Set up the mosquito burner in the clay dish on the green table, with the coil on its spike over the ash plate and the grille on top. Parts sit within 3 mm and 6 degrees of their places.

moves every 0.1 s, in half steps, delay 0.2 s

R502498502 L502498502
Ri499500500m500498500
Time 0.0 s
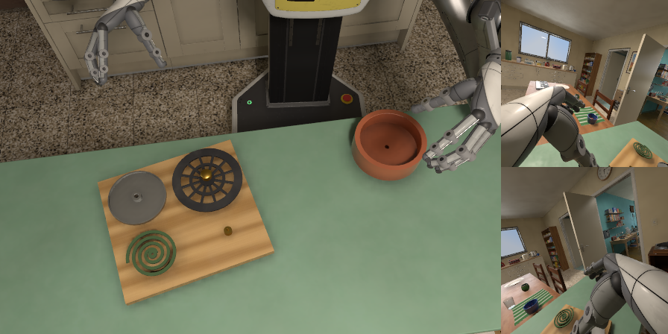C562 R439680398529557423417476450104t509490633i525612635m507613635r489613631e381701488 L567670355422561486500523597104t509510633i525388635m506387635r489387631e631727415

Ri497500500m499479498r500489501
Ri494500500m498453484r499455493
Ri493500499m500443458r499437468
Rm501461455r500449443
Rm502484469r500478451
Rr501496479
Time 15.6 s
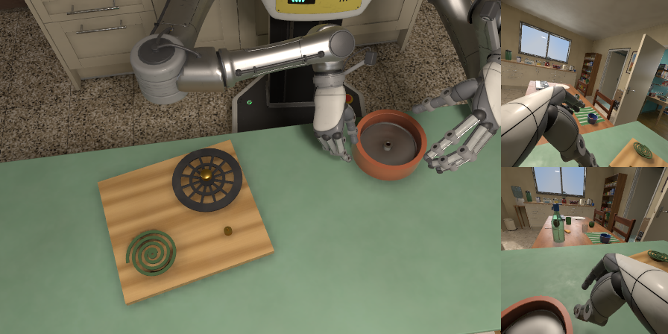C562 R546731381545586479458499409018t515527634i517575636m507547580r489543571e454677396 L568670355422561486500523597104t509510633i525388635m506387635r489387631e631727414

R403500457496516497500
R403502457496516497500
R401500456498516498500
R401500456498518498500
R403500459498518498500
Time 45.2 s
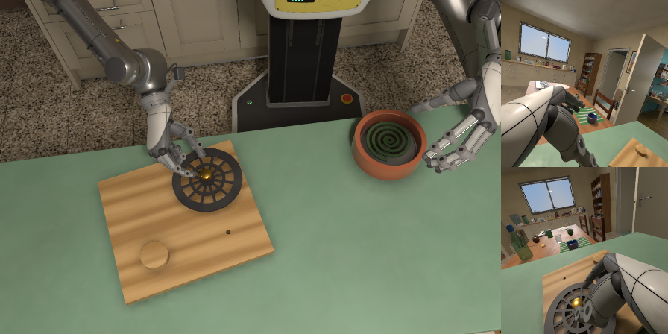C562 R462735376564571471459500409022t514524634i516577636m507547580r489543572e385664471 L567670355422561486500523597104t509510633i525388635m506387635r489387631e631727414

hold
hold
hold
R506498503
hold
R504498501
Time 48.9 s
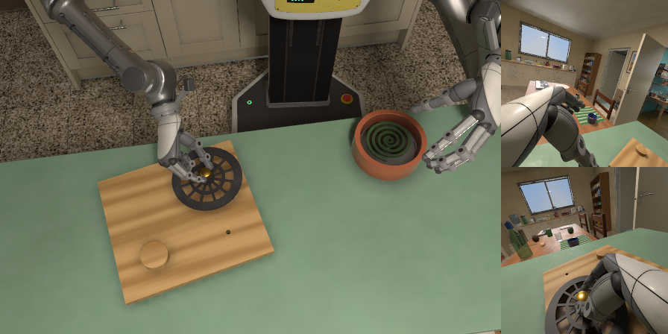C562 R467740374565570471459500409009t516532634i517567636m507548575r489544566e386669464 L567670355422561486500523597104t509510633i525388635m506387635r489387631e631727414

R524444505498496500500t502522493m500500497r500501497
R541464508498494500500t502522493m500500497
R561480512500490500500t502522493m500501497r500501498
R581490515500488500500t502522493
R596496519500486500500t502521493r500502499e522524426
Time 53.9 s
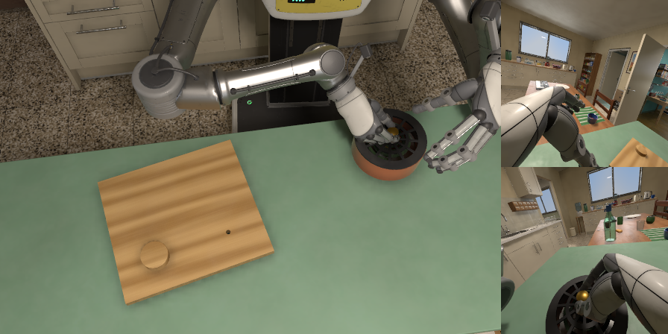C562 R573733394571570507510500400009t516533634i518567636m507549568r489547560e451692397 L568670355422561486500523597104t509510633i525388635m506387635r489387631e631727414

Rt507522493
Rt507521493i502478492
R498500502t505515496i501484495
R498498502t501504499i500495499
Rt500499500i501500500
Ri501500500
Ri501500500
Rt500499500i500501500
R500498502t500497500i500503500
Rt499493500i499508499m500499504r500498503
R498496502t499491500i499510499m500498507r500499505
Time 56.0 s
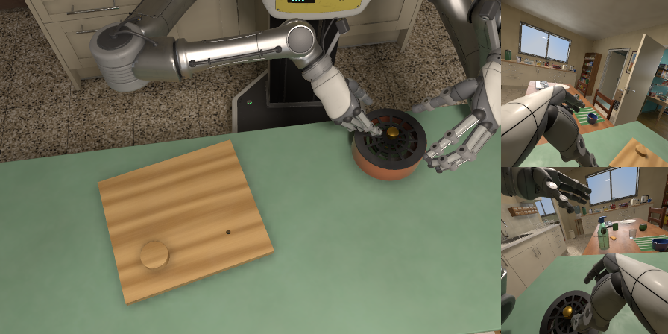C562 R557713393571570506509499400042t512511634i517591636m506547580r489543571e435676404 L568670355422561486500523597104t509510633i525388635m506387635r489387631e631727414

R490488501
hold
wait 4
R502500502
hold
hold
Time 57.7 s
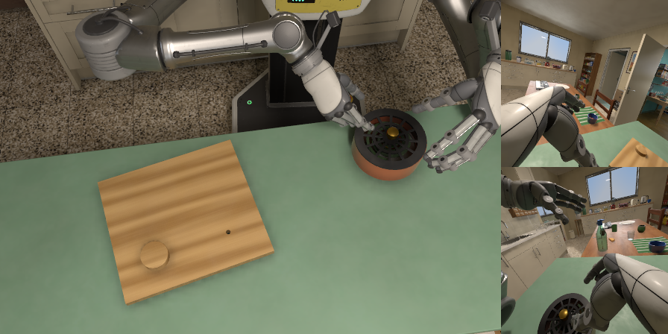C562 R553709392571570507510500400042t512511634i517591636m506547580r489543571e429672407 L568670355422561486500523597104t509510633i525388635m506387635r489387631e631727414

done
